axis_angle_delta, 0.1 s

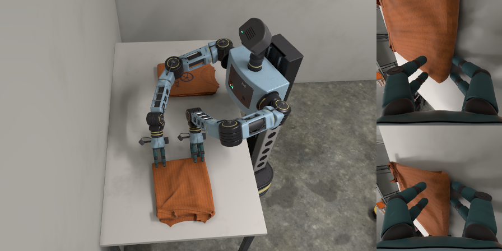R 592 75 35, 20 61 -77, -24 -73 -64, 46, tips 18 -31 131, 19 31 131, -19 31 131, -19 -31 131. L 412 134 35, 20 61 -77, -24 -73 -64, 46, tips 19 31 131, 19 -31 131, -19 -31 131, -19 31 131. Base. Camera 908 906 1492, -30 -53 -79, -89 46 3

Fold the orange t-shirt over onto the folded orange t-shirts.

right position: 0.1 0.1 -0.2; rotation: 0.24 -0.69 -0.68 0.2; gripper: 4.6; thumb: 0.0 0.0 0.0; index: 0.0 0.0 0.0; middle: 0.0 0.0 0.0; ring: 0.0 0.0 0.0
left position: 0.0 0.1 -0.1; rotation: 0.96 -0.28 0.01 0.5; gripper: 4.6; thumb: 0.0 0.0 0.1; index: 0.0 0.0 0.0; middle: 0.0 0.0 0.1; ring: 0.0 0.1 0.0
base: 0.0 0.0 0.0
